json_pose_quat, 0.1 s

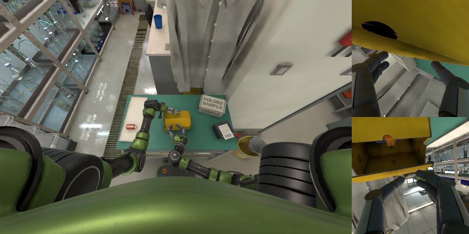R 408 12 169, 90 33 -29, -32 94 8, 24, tips 0 -21 145, 12 20 146, -12 20 147. L 560 11 113, 6 -82 -57, 58 50 -65, 90, tips 0 54 145, 12 -53 147, -12 -53 147. Base. Head 0 63. Camera 96 1 931, 45 0 -89, 0 -100 0
{"right": {"position": [0.408, 0.012, 0.169], "rotation": [0.581, -0.106, 0.796, 0.128], "gripper": 0.024, "thumb": [0.000, -0.021, 0.145], "index": [0.012, 0.020, 0.146], "middle": [-0.012, 0.020, 0.147]}, "left": {"position": [0.560, 0.011, 0.113], "rotation": [0.167, 0.256, 0.849, -0.432], "gripper": 0.090, "thumb": [0.000, 0.054, 0.145], "index": [0.012, -0.053, 0.147], "middle": [-0.012, -0.053, 0.147]}, "base": [0.000, 0.000, 0.000], "head": [0.001, 1.101]}

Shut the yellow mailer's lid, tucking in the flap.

{"right": {"position": [0.410, 0.014, 0.170], "rotation": [0.581, -0.106, 0.797, 0.128], "index": [0.012, 0.019, 0.146], "middle": [-0.012, 0.019, 0.147]}, "left": {"position": [0.560, 0.010, 0.113], "rotation": [0.167, 0.257, 0.848, -0.432], "index": [0.012, -0.053, 0.146], "middle": [-0.012, -0.053, 0.146]}, "head": [0.002, 1.101]}
